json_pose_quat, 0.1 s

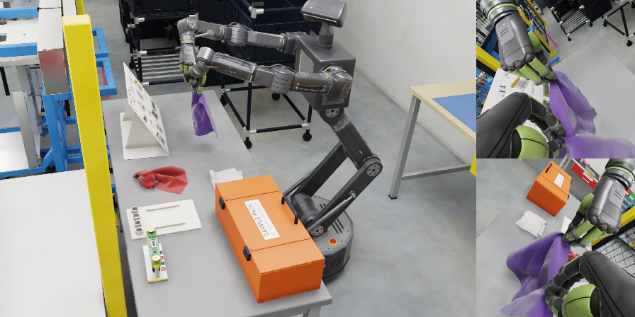R 604 -58 276, 1 -1 -100, 10 99 -1, 0, tips 17 47 121, 23 54 124, 7 53 124, -10 43 56, -22 42 51. L 605 88 278, 0 -1 -100, -22 98 -1, 0, tips 15 -45 123, 23 -56 125, 6 -55 125, -10 -43 56, -22 -42 51. Base. Camera 965 2027 1257, -22 -80 -55, -97 25 3
{"right": {"position": [0.604, -0.058, 0.276], "rotation": [0.004, 0.051, 0.999, -0.003], "gripper": 0.000, "thumb": [0.017, 0.047, 0.121], "index": [0.023, 0.054, 0.124], "middle": [0.007, 0.053, 0.124], "ring": [-0.010, 0.043, 0.056], "little": [-0.022, 0.042, 0.051]}, "left": {"position": [0.605, 0.088, 0.278], "rotation": [0.003, 0.109, -0.994, 0.003], "gripper": 0.000, "thumb": [0.015, -0.045, 0.123], "index": [0.023, -0.056, 0.125], "middle": [0.006, -0.055, 0.125], "ring": [-0.010, -0.043, 0.056], "little": [-0.022, -0.042, 0.051]}, "base": [0.000, 0.000, 0.000]}

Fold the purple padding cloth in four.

{"right": {"position": [0.604, -0.058, 0.275], "rotation": [0.005, 0.052, 0.999, -0.004], "thumb": [0.017, 0.060, 0.115], "index": [0.021, 0.045, 0.121], "middle": [0.006, 0.046, 0.120], "ring": [-0.011, 0.044, 0.055], "little": [-0.021, 0.041, 0.051]}, "left": {"thumb": [0.018, -0.061, 0.115], "index": [0.022, -0.047, 0.121], "middle": [0.006, -0.046, 0.120], "little": [-0.021, -0.041, 0.051]}}
